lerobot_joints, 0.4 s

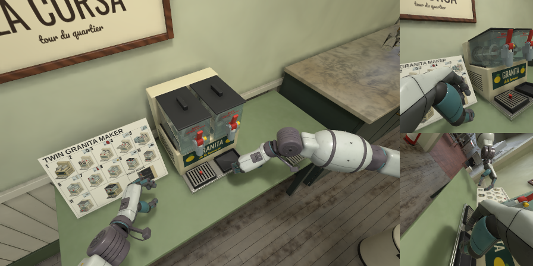R joints 58 57 -46 118 68 -49 -44, 643 -176 94, 40 0 -92, 14 99 6, 16, tips 22 33 153, 23 84 155, 9 55 93. L joints 80 69 -77 114 22 -14 80, 707 210 138, 25 -53 -81, -91 16 -38, 36, tips 22 -29 154, 34 -86 154, 9 -86 155. Torso joints 434. Base. Camera 323 198 869, 58 -31 -75, -50 -87 -2
{"right_j1.pos": 58.0, "right_j2.pos": 57.1, "right_j3.pos": -45.9, "right_j4.pos": 118.1, "right_j5.pos": 67.8, "right_j6.pos": -48.9, "right_j7.pos": -44.0, "right_grip.pos": 13, "right_thumb_x.pos": 21.5, "right_thumb_y.pos": 32.7, "right_thumb_z.pos": 153.0, "right_index_x.pos": 23.0, "right_index_y.pos": 83.6, "right_index_z.pos": 154.6, "right_middle_x.pos": 8.7, "right_middle_y.pos": 54.8, "right_middle_z.pos": 93.1, "left_j1.pos": 79.7, "left_j2.pos": 69.0, "left_j3.pos": -77.5, "left_j4.pos": 113.9, "left_j5.pos": 21.6, "left_j6.pos": -14.4, "left_j7.pos": 79.5, "left_grip.pos": 31, "left_thumb_x.pos": 21.8, "left_thumb_y.pos": -29.2, "left_thumb_z.pos": 153.5, "left_index_x.pos": 34.1, "left_index_y.pos": -85.6, "left_index_z.pos": 154.3, "left_middle_x.pos": 8.8, "left_middle_y.pos": -86.1, "left_middle_z.pos": 154.6, "t1.pos": 433.6, "forward.pos": 0.0, "left.pos": 0.0, "turn_left.pos": 0.0}

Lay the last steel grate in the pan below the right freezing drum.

{"right_j1.pos": 53.3, "right_j2.pos": 67.4, "right_j3.pos": -42.7, "right_j4.pos": 115.7, "right_j5.pos": 82.7, "right_j6.pos": -43.4, "right_j7.pos": -58.4, "right_grip.pos": 13, "right_thumb_x.pos": 21.5, "right_thumb_y.pos": 33.1, "right_thumb_z.pos": 153.1, "right_index_x.pos": 22.8, "right_index_y.pos": 83.0, "right_index_z.pos": 154.6, "right_middle_x.pos": 8.6, "right_middle_y.pos": 54.9, "right_middle_z.pos": 92.4, "left_j1.pos": 79.7, "left_j2.pos": 69.0, "left_j3.pos": -77.5, "left_j4.pos": 113.9, "left_j5.pos": 21.6, "left_j6.pos": -14.5, "left_j7.pos": 79.5, "left_grip.pos": 31, "left_thumb_x.pos": 21.7, "left_thumb_y.pos": -28.6, "left_thumb_z.pos": 153.6, "left_index_x.pos": 34.1, "left_index_y.pos": -85.6, "left_index_z.pos": 154.3, "left_middle_x.pos": 8.8, "left_middle_y.pos": -85.8, "left_middle_z.pos": 154.5, "t1.pos": 433.6, "forward.pos": 0.1, "left.pos": 0.1, "turn_left.pos": 0.0}
